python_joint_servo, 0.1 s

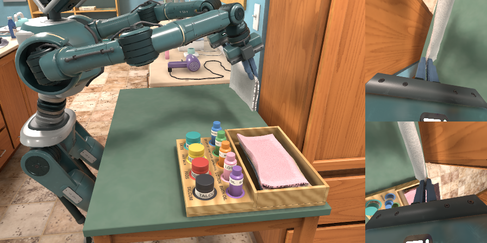R joints 105 28 -95 59 -88 76 -62, 672 -205 223, 41 7 -91, 91 5 42, 5. L joints 106 1 -96 46 -90 76 -41, 660 4 222, 42 -7 -90, -91 -7 -42, 5. Torso joints 373. Base. Camera 360 -1100 522, 8 89 -45, 99 -10 -2
right.servo_j([1.840, 0.489, -1.659, 1.028, -1.542, 1.324, -1.087])
right.gripper.move(0.005)
left.servo_j([1.845, 0.013, -1.677, 0.799, -1.566, 1.335, -0.709])
left.gripper.move(0.005)
torso.move(0.373)
base.move(0.000, 0.000, 0.000)

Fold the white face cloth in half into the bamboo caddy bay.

right.servo_j([1.841, 0.492, -1.658, 1.032, -1.543, 1.322, -1.085])
left.servo_j([1.846, 0.014, -1.678, 0.802, -1.567, 1.334, -0.706])
base.move(0.001, -0.015, -0.003)
